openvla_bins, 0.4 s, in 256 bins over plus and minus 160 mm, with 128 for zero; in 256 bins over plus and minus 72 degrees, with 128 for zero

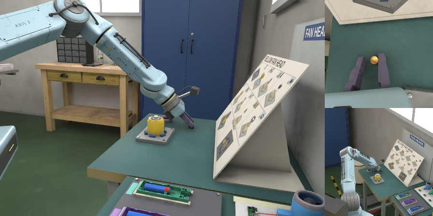R 100 55 857, 68 72 16, -6 27 -96, 28. Base. Camera 298, 3 -96 -27

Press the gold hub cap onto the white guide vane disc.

128 129 129 128 128 128 29 128 128 128
